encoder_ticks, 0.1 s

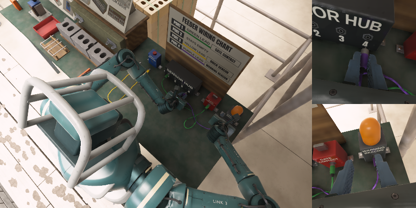R joints 99 61 -123 119 27 -52 -91, 530 -264 162, 75 1 -66, 1 -100 0, 38. L joints 83 5 -125 91 22 -72 -60, 537 -6 59, 81 0 -59, 0 -100 0, 14. Torso joints 480. Base. Camera 57 -216 1071, 30 26 -92, 66 -75 0
3178,2738,654,3406,2352,1461,1011,38,2992,2103,628,3087,2299,1234,1366,14,480,0,0,2048

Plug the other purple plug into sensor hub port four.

3178,2738,654,3406,2352,1460,1011,38,2992,2101,630,3075,2302,1243,1360,0,480,0,0,2048
